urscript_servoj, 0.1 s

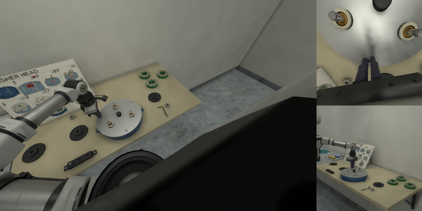R joints -67 98 98 107 85 80 54, 710 118 63, 0 0 -100, -100 5 0, 8. Torso joints 618. Base. Camera 236 -35 603, 54 -29 -79, -47 -88 0
servoj([-1.1704, 1.7065, 1.7039, 1.8697, 1.4803, 1.4019, 0.9385])
rq_move(236)
set_torso([0.618])
set_base([0.000, 0.000, 0.0000])

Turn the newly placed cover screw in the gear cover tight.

servoj([-1.1720, 1.6931, 1.6963, 1.8690, 1.4901, 1.4122, 1.4388])
rq_move(254)
set_base([0.000, 0.000, -0.0003])
